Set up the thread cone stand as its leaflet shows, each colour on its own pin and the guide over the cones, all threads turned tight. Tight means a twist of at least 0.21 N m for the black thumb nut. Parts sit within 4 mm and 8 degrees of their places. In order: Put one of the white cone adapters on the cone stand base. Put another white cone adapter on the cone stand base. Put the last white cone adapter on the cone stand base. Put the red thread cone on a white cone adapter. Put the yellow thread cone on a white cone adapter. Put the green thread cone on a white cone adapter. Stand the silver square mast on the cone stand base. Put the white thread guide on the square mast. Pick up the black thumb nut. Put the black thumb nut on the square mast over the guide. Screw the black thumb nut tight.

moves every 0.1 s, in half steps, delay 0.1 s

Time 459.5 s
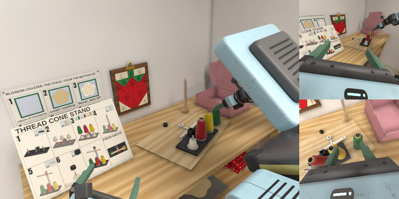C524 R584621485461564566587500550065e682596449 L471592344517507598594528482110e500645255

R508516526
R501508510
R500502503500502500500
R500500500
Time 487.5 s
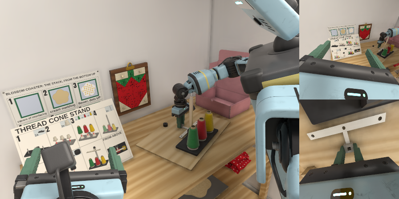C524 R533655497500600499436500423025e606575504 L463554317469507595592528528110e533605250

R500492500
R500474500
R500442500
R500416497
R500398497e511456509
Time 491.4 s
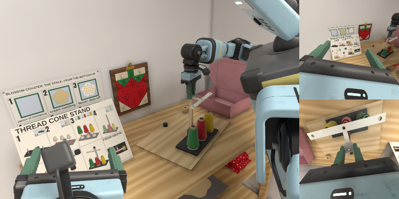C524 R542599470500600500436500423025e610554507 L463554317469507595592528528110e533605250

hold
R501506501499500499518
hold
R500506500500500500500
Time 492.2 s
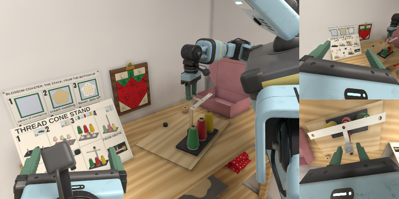C524 R542599470500600500436500423043e610554507 L463554317469507595592528528110e533605250

R500454500
R496440504500500500505
R477462522
R459502541500498500500
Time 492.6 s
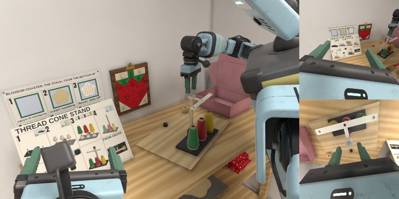C524 R542589471500600500436499423048e609551506 L463554317469507595592528528110e533605250

R450540552
R449562554
R452574551500498500500e477522496
R453578549501498501500e476522495
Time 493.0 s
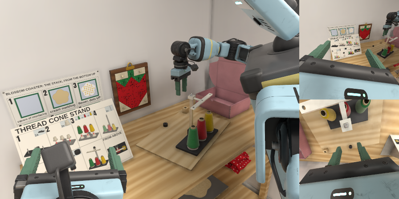C524 R531599482500600499437500422048e604554506 L463554318468507595592528528110e533605250

R453578547501498501500
R455580545501498501500
R458584545
R458584545501498501500
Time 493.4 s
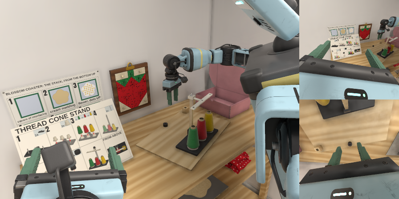C524 R521616492500600499438500421048e598560504 L463554317468507595592528528110e533605250

R459582541
R465582536
R474572527
R481558518501498501500
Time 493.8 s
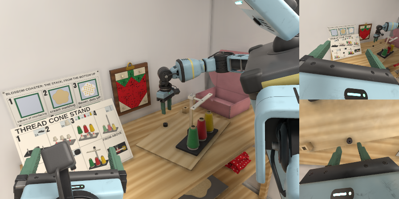C524 R513634501501600499439500421048e590567501 L463554317468507595592528528110e533605250

R490536510
R496518504
R499506501
hold
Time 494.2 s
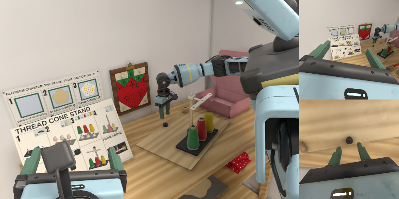C524 R511640502500600500440500420048e587571499 L463554317468507595592528528110e533605250

hold
hold
R500500500
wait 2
R500512500
R500526500
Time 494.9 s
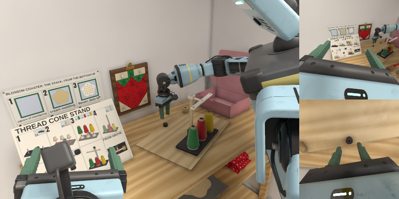C524 R511641503500600500440500420048e587571499 L463554317469507595592528528110e533605250

R500544497
R500556497
R500554500
R500540500500500500460
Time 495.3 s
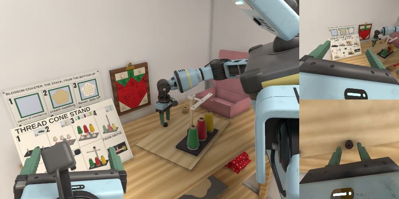C524 R511651502500600500440500420048e586575497 L463554317468507595592528528110e533605250

R500524500500500500460
R500514500501500501460
R500506500501500501467
hold
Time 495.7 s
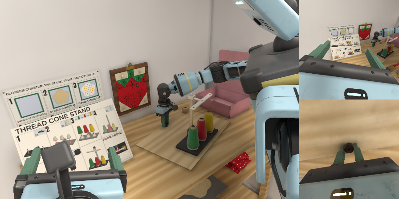C524 R511655502500600500440500420026e585578496 L463554317469507595592528528110e533605250

hold
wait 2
R500490500
R501472499
R506440492500494500500e514464515
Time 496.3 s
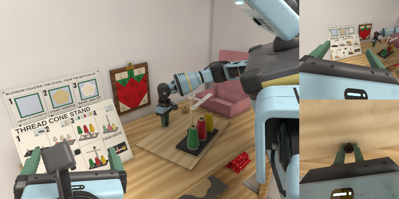C524 R511654502500600500440500420026e585578496 L463554318469507595592528528110e533605250

R515416481499488499500
R523402472499480499500
R529402464499476499500
R534402460500472500500
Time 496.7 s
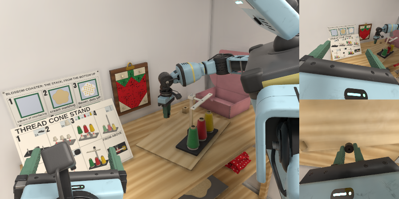C524 R515636498500600500449500414026e590569500 L463554317469507595592528528110e533604250

R535404456499470499500
R537404454499470499500
R540406455499468499500
R541408453499466499500
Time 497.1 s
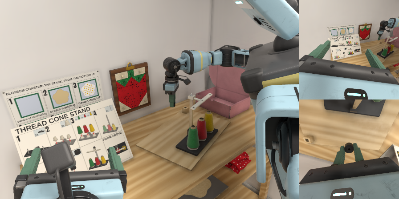C524 R523614488499600500469500405026e598561504 L463554317469507595592528528110e533604250

R541410450499466499500
R544412450499466499500e517458503
R548418449499466499500e516462502
R547436453499470499500
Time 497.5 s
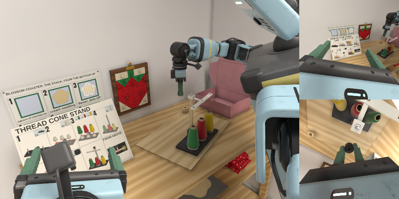C524 R532595478499600500494500400026e603553505 L463554317469507595592528528110e533605250

R541458462500476500500
R528482477500486500500
R516500491499494499500
R506504497
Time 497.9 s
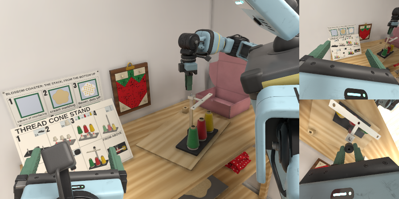C524 R540588471499600500509500400026e606549506 L463554317469507595592528528110e533605250

R501502499
hold
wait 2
R509504497
R514508495
